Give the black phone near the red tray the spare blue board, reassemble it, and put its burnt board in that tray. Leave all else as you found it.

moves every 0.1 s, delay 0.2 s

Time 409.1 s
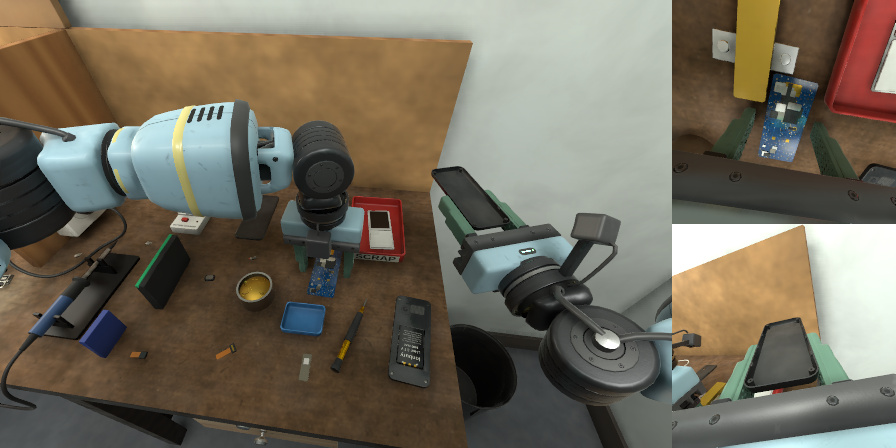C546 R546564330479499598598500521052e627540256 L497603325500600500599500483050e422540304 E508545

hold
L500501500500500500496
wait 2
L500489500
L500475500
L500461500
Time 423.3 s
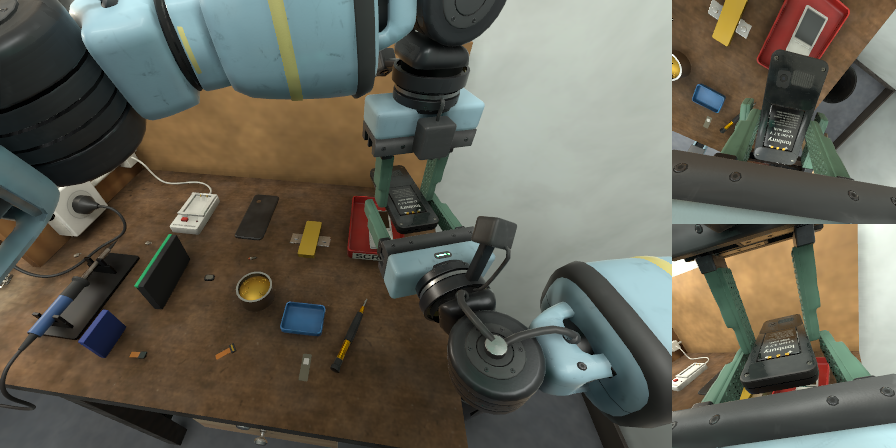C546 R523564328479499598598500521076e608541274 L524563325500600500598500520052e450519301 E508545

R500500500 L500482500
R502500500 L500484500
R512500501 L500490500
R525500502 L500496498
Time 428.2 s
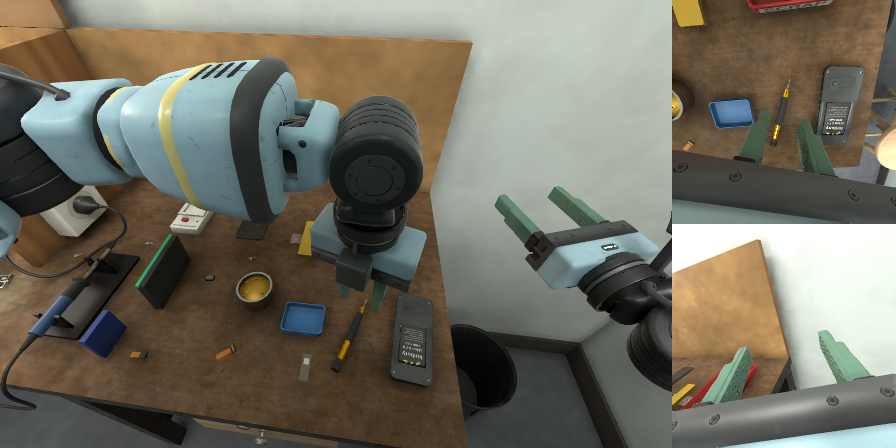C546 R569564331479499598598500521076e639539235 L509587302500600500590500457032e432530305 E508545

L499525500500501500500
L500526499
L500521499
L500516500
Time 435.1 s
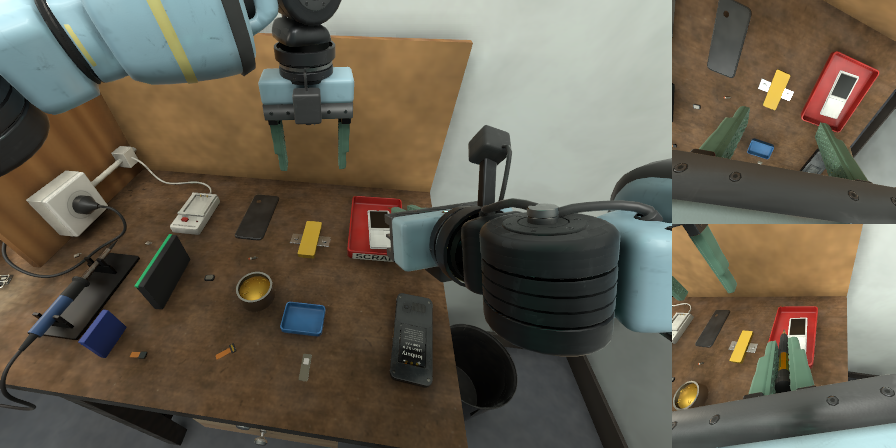C546 R524566323483558580598500521011e609520270 L487565347500600500600500501076e423522302 E508545

R501501492482500496500 L458520519500507500500e476510497
R502501493482500496500 L463518517500506500500e480508496
R502500493483500497500 L470515513501504501500e485508497
R501500492482500497500 L481510508500503501500e492504498
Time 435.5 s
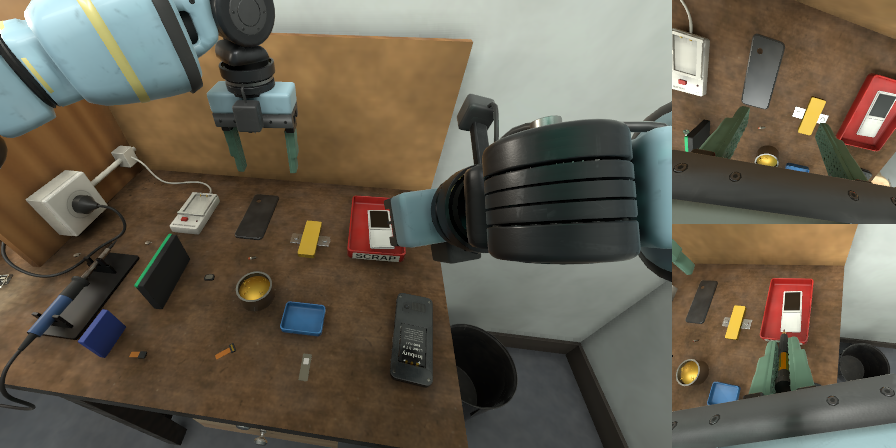C546 R525566319487578562598500521011e606515270 L468573356501600500600499491076e413527301 E508545

R502499491482500496500e494494503 L493503504e497500499
R502500491483500496500e490497505
R502500491483500496500e489499506
R501498492483500496500e488497506
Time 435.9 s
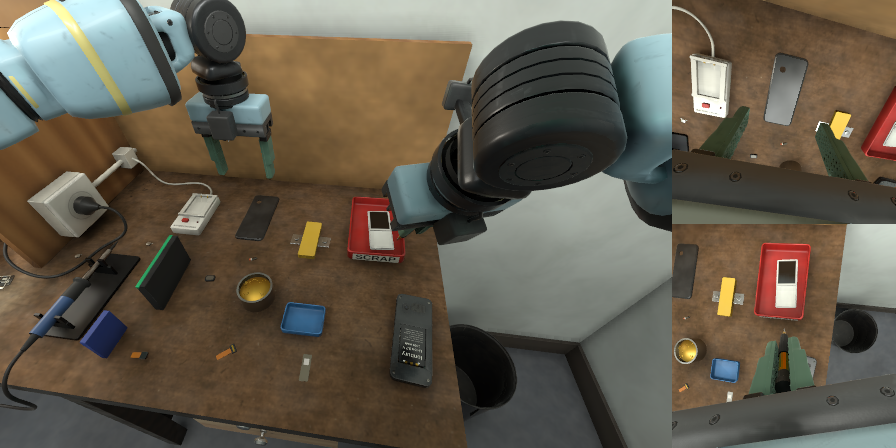C546 R526567316491592538598500521011e603513272 L461577359500600500599500487076e411528301 E508545

R501499492483500496500e487499507
R502498492483500496500e488501507
R502498492485500497500e489503507
R501506494489495498500e492505506
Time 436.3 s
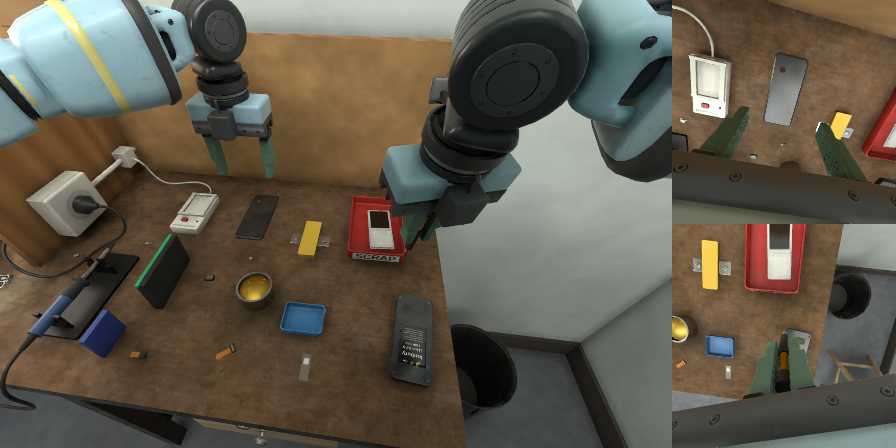C546 R526566312497599513598500521011e598513275 L462576359500600500599500487076e411528300 E508545

R500518498495488498500
R500526500499483499500
R500528500501481500500
R500522500501474501500e502513503
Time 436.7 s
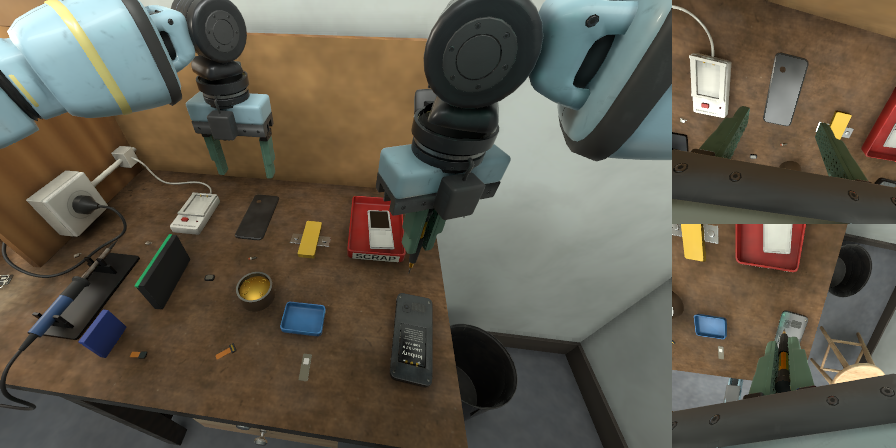C546 R526570310500600500594500533011e596517277 L462576359500600500599500487076e411528300 E508545

R500511500500461501500e501509502
R500502500500464500500
R500500500501482500500
R500499500
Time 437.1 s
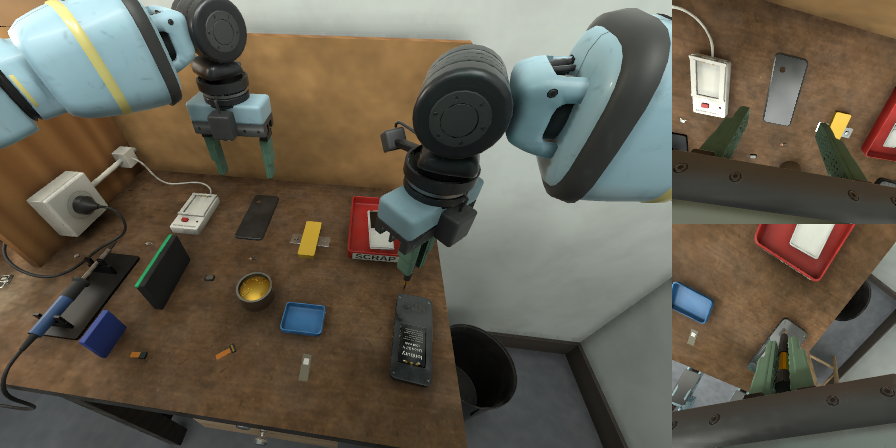C546 R526578310499600500569501572011e596522278 L462577359500600500599500487076e411528300 E508545

R500499500500500500500
R500500500
R500504500
R499510501
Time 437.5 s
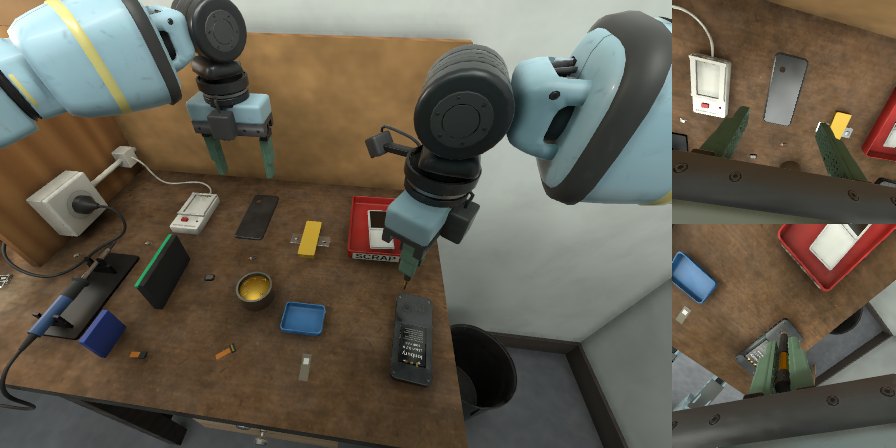C546 R526578310499600500562500578011e597522278 L462576359500600500599500487076e411528300 E508545

R499513502
R500512501
R501509500
R501506499
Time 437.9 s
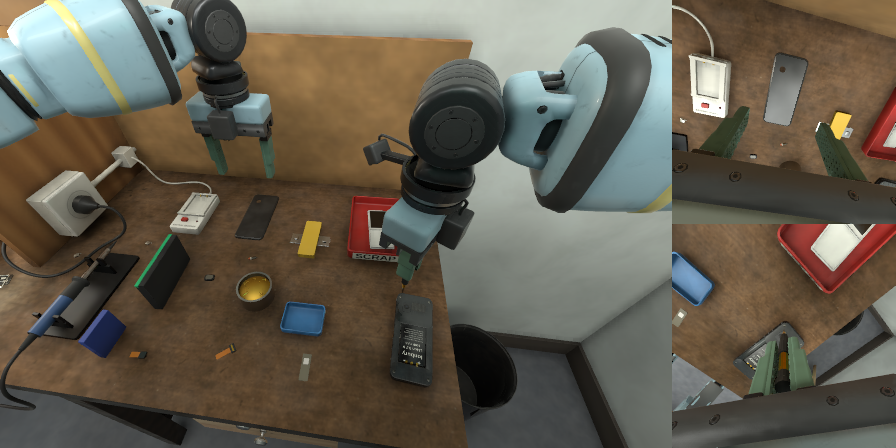C546 R526582310499600500562500578011e596525279 L462576359500600500599500487076e411528300 E508545

R501505498
R501507497
R501508498 L500500500
R501508498
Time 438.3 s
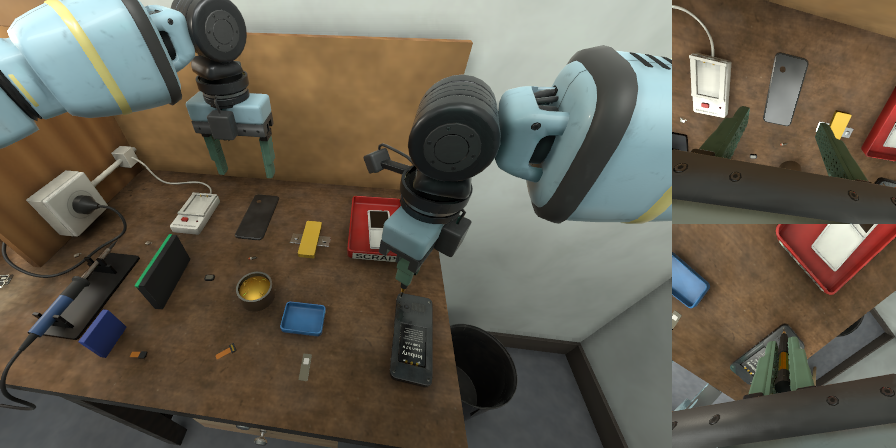C546 R526584310499600501563499578011e597525279 L462576359500600500599500487076e411528301 E508545

hold
hold
R500506500
R499504501498504500500
R500504501499522500500e497496500
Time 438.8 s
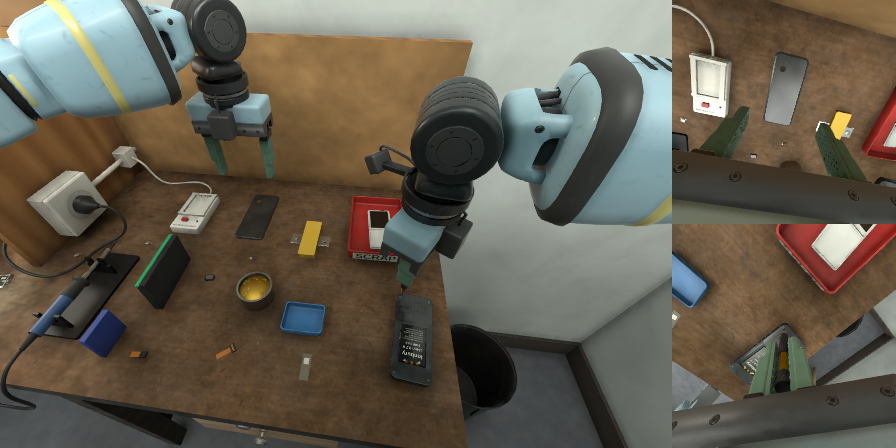C546 R526584310499600502563499578011e597526279 L462576359500600500599500487076e411528301 E508545

R500504500499542500500e500495499
R501504499499551500500e500496499
R501504499499553500500e499494499
R501504499499553499500e499494499
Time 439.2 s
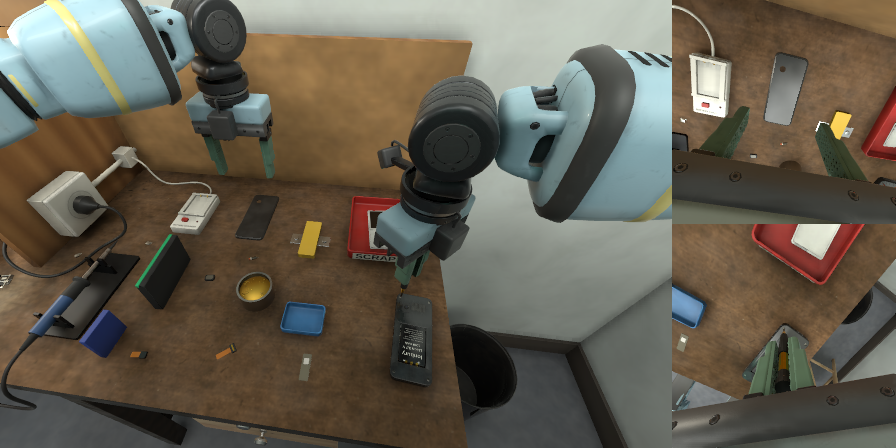C546 R526584311499600500589501545011e597524279 L462577359500600500599500487076e411528301 E508545

R501504499499553499500e498496500
R501504499499553500500e498493499
R501504499499553500500
R500504499499553499500
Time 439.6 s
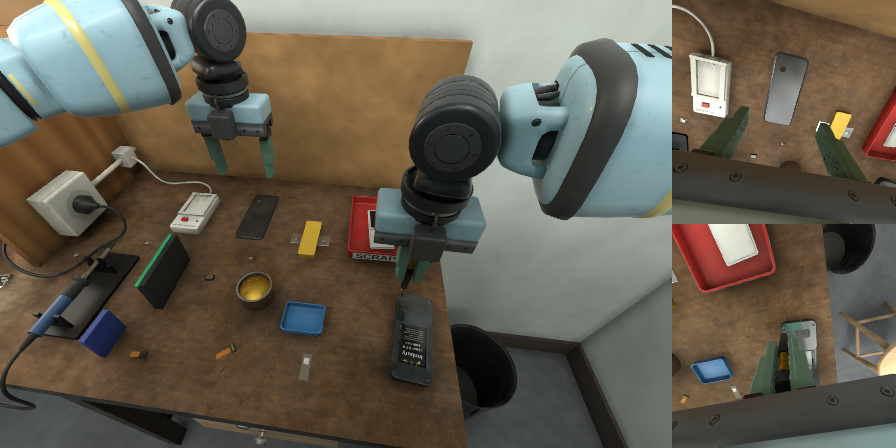C546 R527584310499600501595501468011e596520278 L462576359500600500599500487076e411528301 E508545

R500504500499554499500e495492500
R501504500499554500500e497492499
R501504499499553500500e498494499
R501504499499553500500e497493499
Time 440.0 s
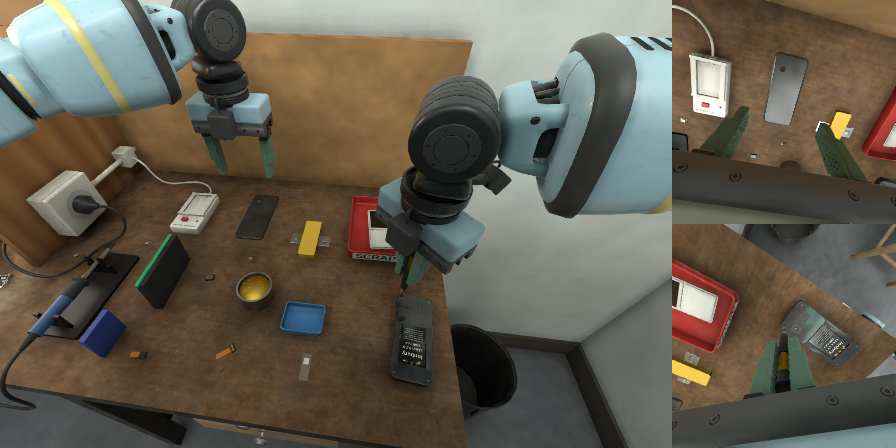C546 R526584310499600501542501409011e595517278 L462576359500600500599500487076e411528300 E508545

R500504500499553500500e496492499
R500504500499553500500e495491499
R500504500499553500500e495492499
R500504500499553500500e495492499
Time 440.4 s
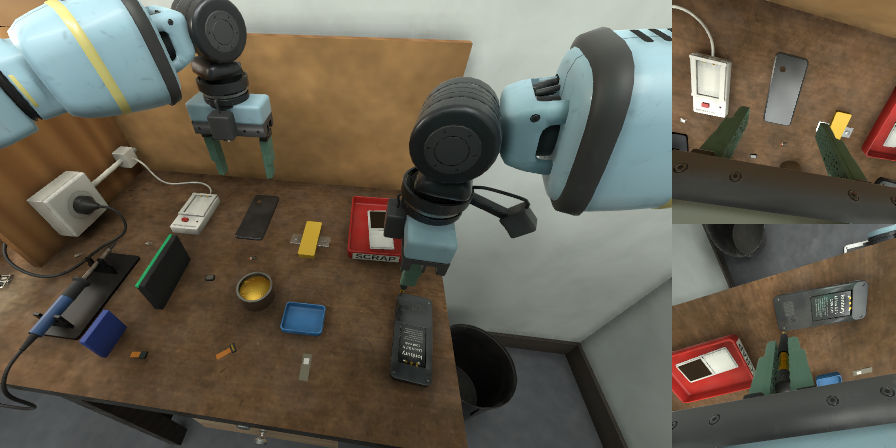C546 R526584310499600501464500407011e594513277 L462577359500600500599500487076e411528301 E508545

R501504500499553500500e495490498
R501504500499554500500e495490498
R501504500499554499500e494490498
R501504500499553499500e492489498
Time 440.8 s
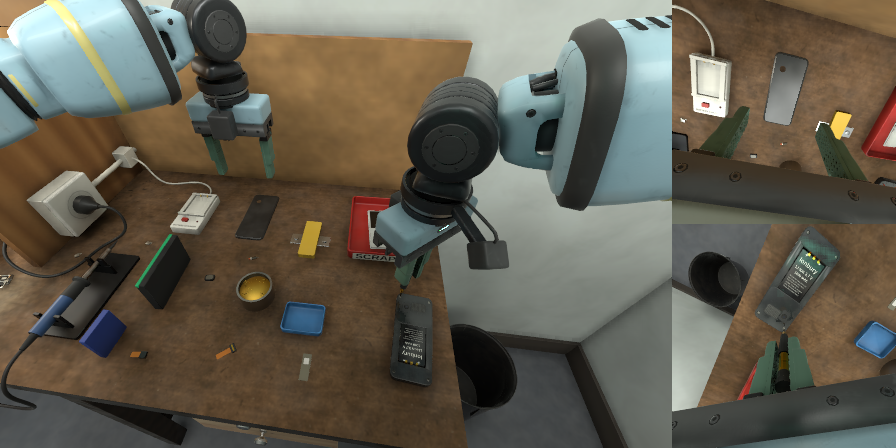C546 R526584310499600500408499461011e592508276 L462576359500600500599500487076e411528301 E508545

R501504500499553499500e492489498
R501504500500553499500e491489498
R501504500500553499500
R501504500499552500500e497498500
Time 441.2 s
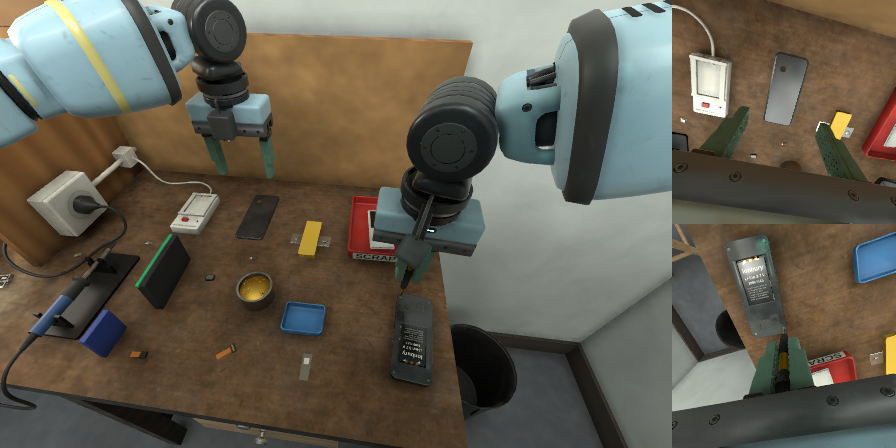C546 R526584310499600500408499539011e589503274 L462576359500600500599500487076e411528301 E508545

R502504500499551500500e498499500
R502504500499552500500e494493498
R501503500499551499500
R501498500500533499500e498495498
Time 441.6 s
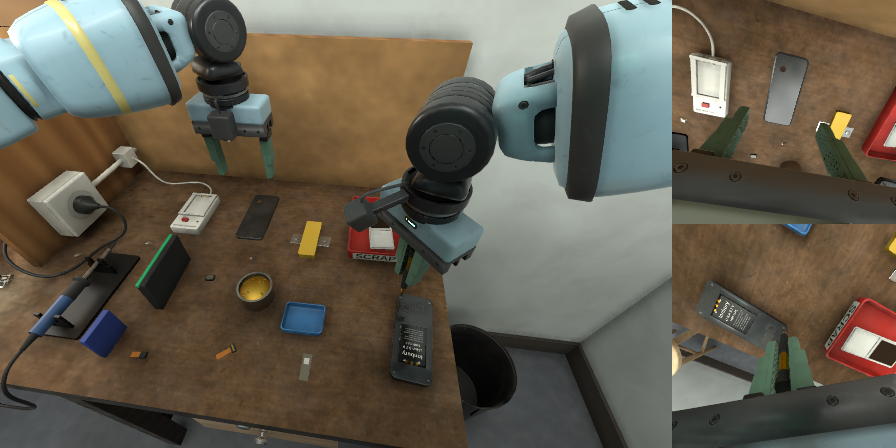C546 R526584310499600500462499593012e588500273 L462576359500600500599500487076e411528300 E508545

R501492499500510499500e506505501
R500492499500482500500e514518505
R499497500500460500500
R500500501500450500500
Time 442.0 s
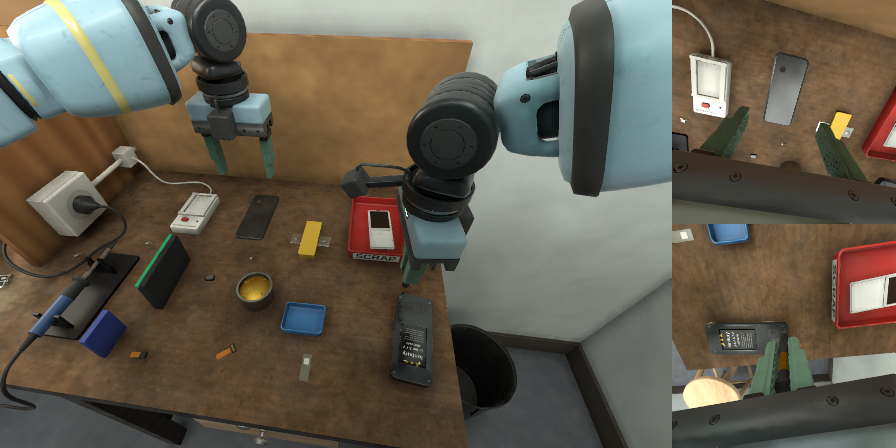C546 R527582310500600500495500600011e590503274 L462576359500600500599500487076e411528300 E508545

R500500500500448500500
R500500499500448500500e506510502
R500500500500447500500
R500500500501447500500e504509502
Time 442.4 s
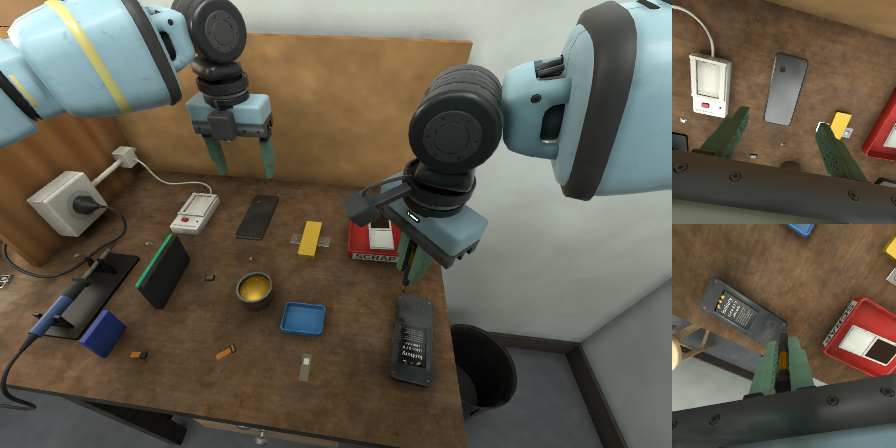C546 R527582310500600500428500570011e593510276 L462577359500600500599500487076e411528300 E508545

R500501500500448500500
R500500500500447500500e504510502
R500500500500447500500
R500500500501448500500e501507502
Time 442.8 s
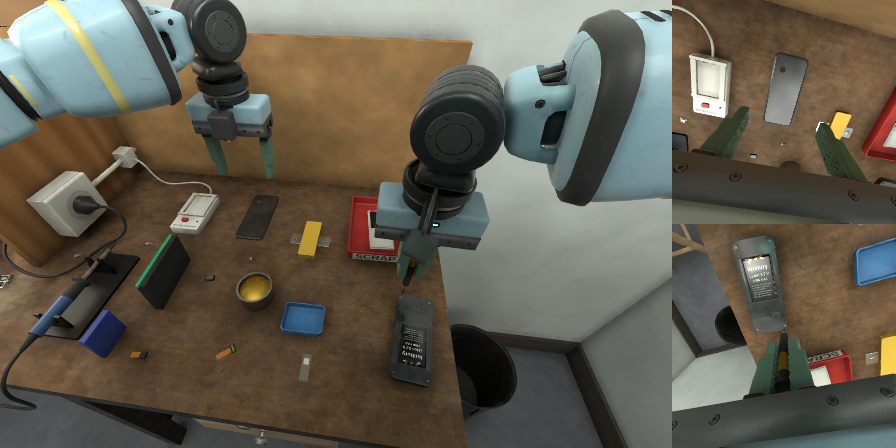C546 R527582310499600500400499496011e595514277 L462577359500600500599500487076e411528300 E508545

R500501500501447500500
R499500500500447500500
R500500500500447500500e501508502
R500500500501447500500
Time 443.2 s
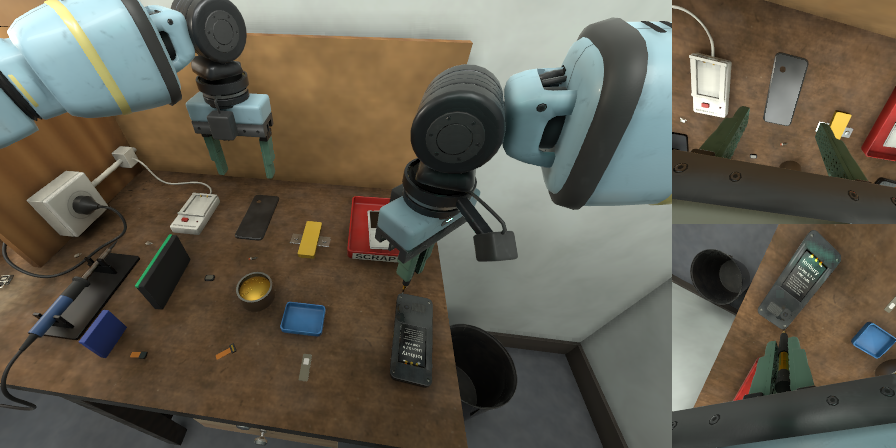C546 R526582310499600500434500425011e596519278 L462576359500600500599500487076e411528300 E508545

R500500499501448500500e502507501
R500500500500448500500
R500500500500447500500e501506501
R500500500501447500500
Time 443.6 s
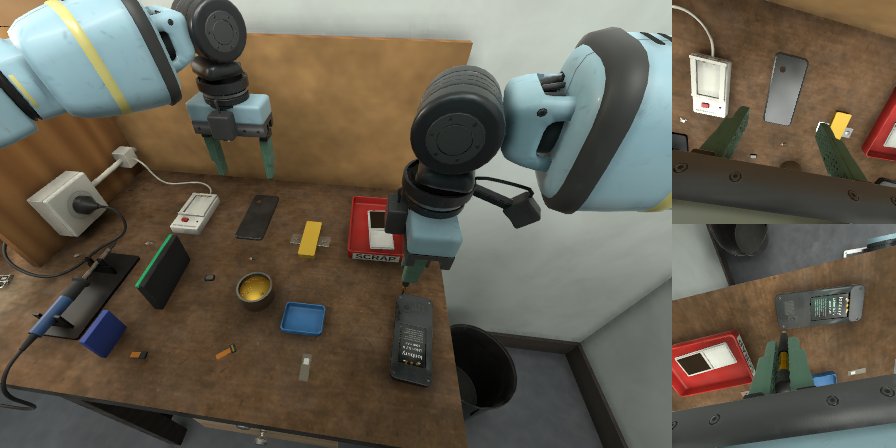C546 R526581310499600500508500400011e596522278 L462577359500600500599500487076e411528300 E508545

R500500500501447500500e501506501
R500500500500447500500
R500500500500448500500e500504501
R500500500501448500500
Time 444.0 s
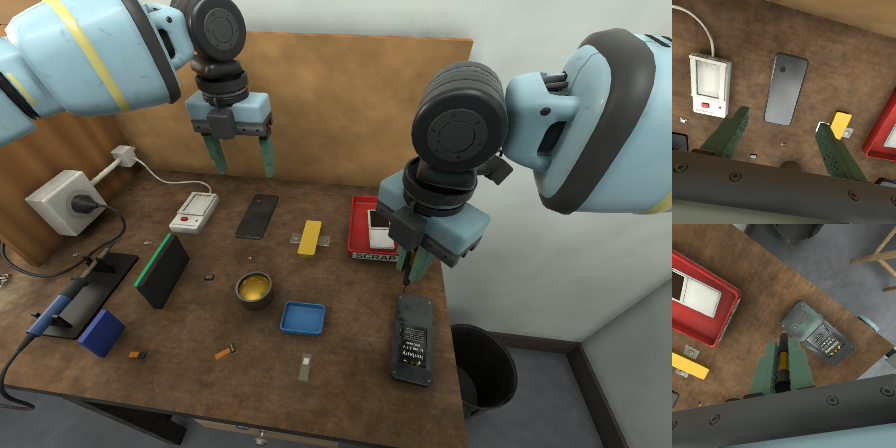C546 R527581310500600500578500437011e597524279 L462576358500600500599500487076e411528300 E508545

R500500500501447500500
R500501500500447500500e500505501
R500500500500447500500
R499499500501447501500
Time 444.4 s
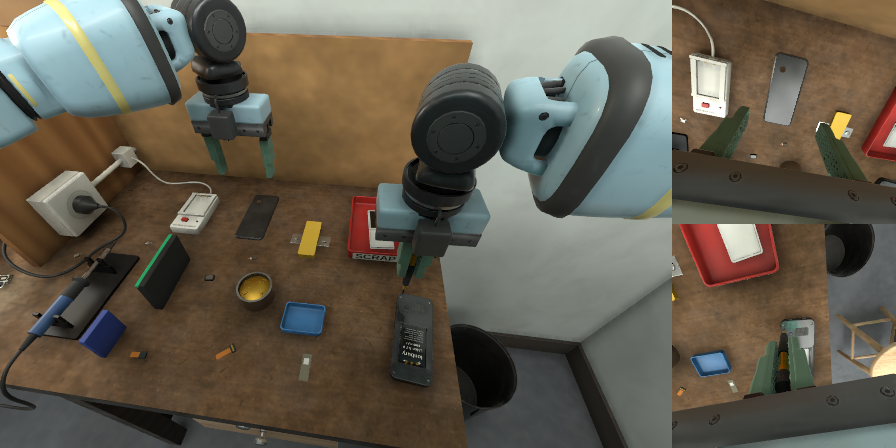C546 R527582310500600500599500512011e597527279 L462576359500600500599500487076e411528300 E508545

R500500500500450501500e500506501
R500501500500468500500
R500500500500488500500
hold
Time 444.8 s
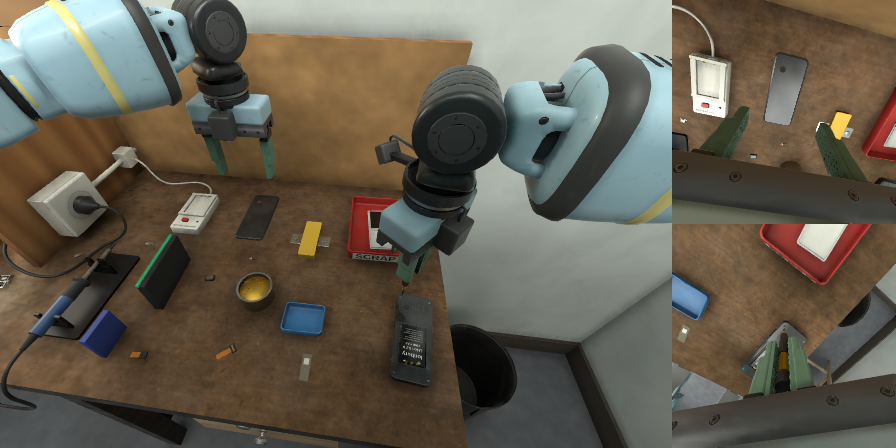C546 R527582310499600500564501577011e597529280 L462577359500600500599500487076e411528300 E508545

hold
R499507500
R499512501500504500500
R500509500500522500500
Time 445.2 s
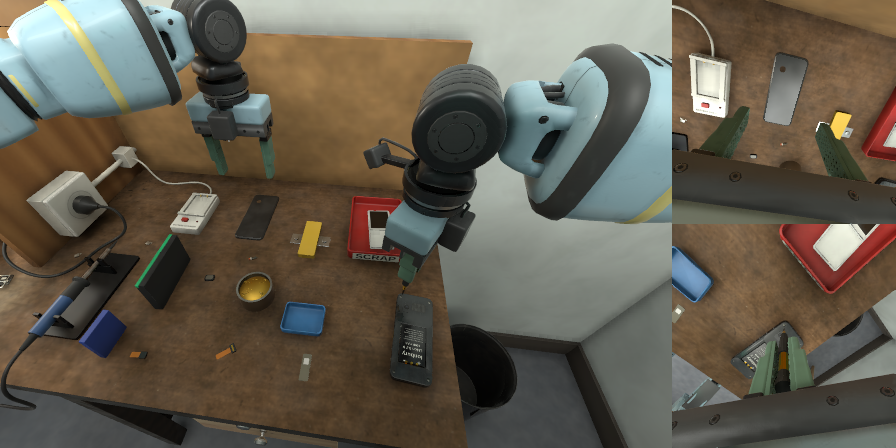C546 R527582310499600500560501580011e597530280 L462576359500600500599500487076e411528300 E508545

R501504499500542499500e501496499
R501505499499551499500e501496499
R501505500499553500500e499497500
R501505500499553500500e499497500
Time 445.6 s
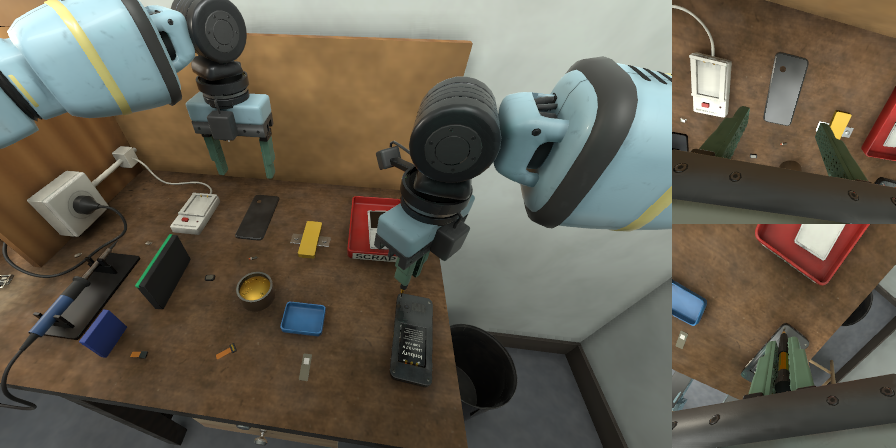C546 R526584310499600501588500548011e597529280 L462576359500600500599500487076e411528301 E508545

R501505500499553499500e499497500
R501505500499553499500e499497500
R501505499499553499500e499497500
R501505499499553500500e499494500
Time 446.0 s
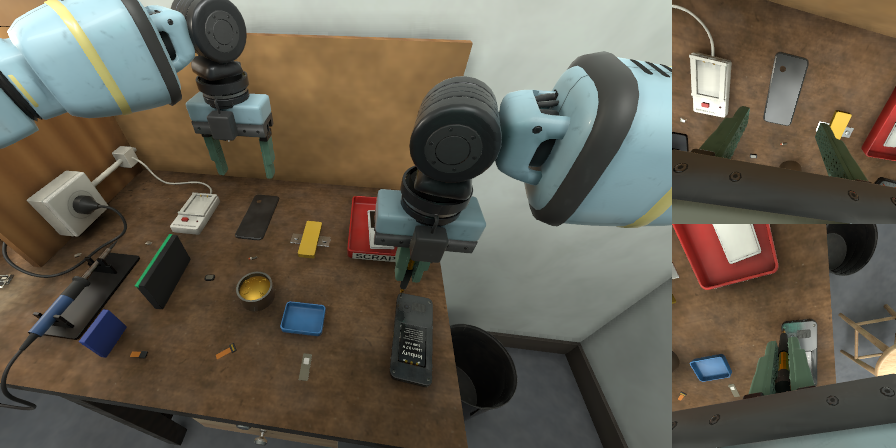C546 R526584310499600501595501470011e597527279 L462576359500600500599500487076e411528301 E508545

R501505499499553500500
R501505499498554500500
R501505499498554499500e498496500
R501505499498553499500e497494500
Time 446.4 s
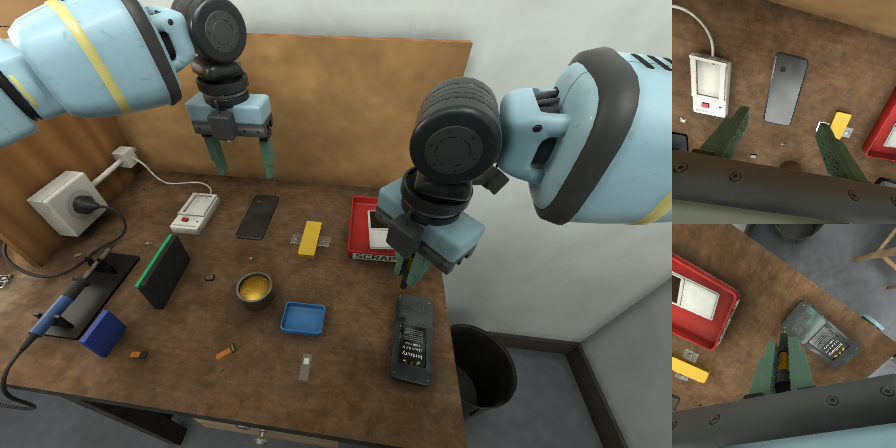C546 R526584310499600501545502411011e597525279 L462577359500600500599500487076e411528301 E508545

R501505499498553500500e499494499
R501504499499553500500
R501504499499553500500
R501505499498553500500e497495500
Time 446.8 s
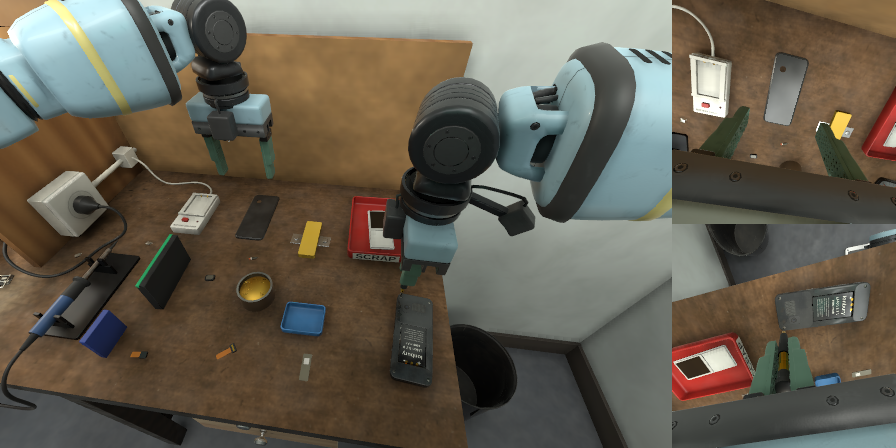C546 R526584310499600501467501406011e596521278 L462576359500600500599500487076e411528301 E508545

R501504499498553500500e498493499
R501504499499554500500e497495500
R500505499499553500500e496494500
R500504500499553500500e497492499
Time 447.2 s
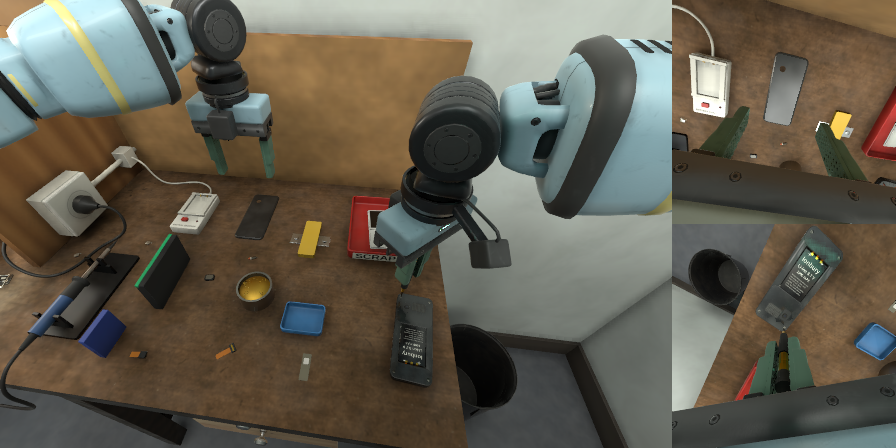C546 R526584310499600501409500458011e596518278 L462576359500600500599500487076e411528300 E508545

R500504500499553500500e497493499
R501504500499553500500e497493499
R501504500499553500500e497493499
R501504500499554500500e497491498
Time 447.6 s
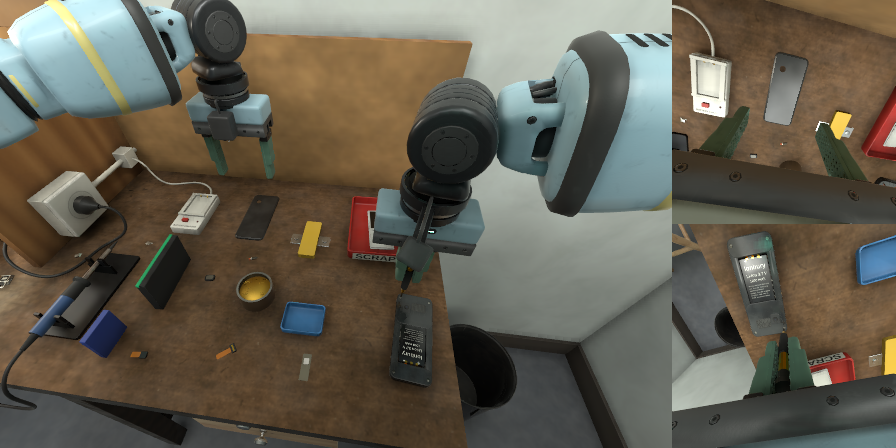C546 R526584310500600501407500536011e594515277 L462577359500600500599500487076e411528301 E508545

R501504500500554500500
R501504500500553500500
R501504500500549500500e496491498
R501498500500531500500
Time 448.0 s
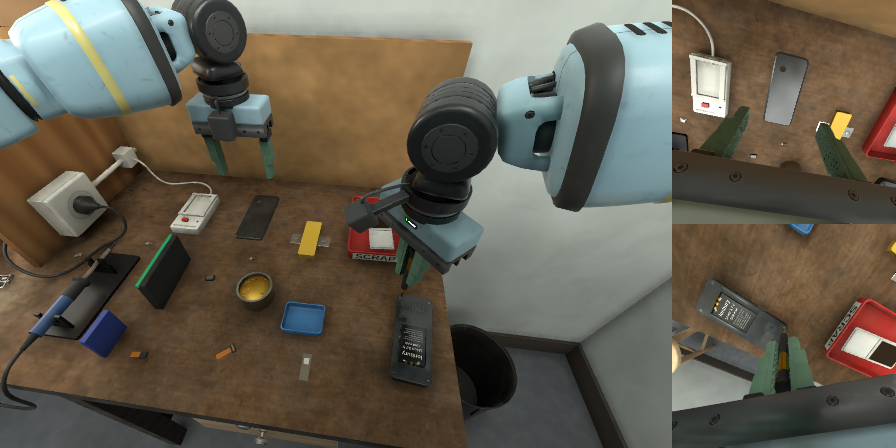C546 R526584310499600500461499592011e593511276 L462577359500600500599500487076e411528301 E508545

R501493501500508499500
R500493501500480499500
R499497500500458500500
R500500499500449500500e504509502
